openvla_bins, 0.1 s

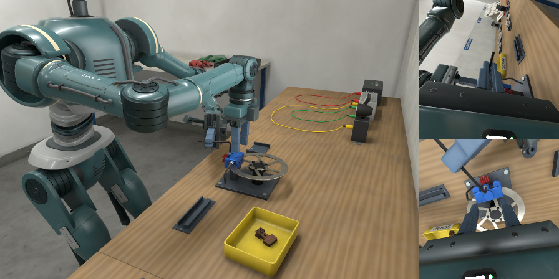R 84 13 885, 0 92 39, 50 -34 80, 44. L -1 6 903, -11 38 -92, 0 93 38, 3. Base. Camera 476, 0 -92 -39

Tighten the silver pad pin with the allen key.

128 128 128 128 128 128 102 128 128 128 128 128 128 0 128 128 128
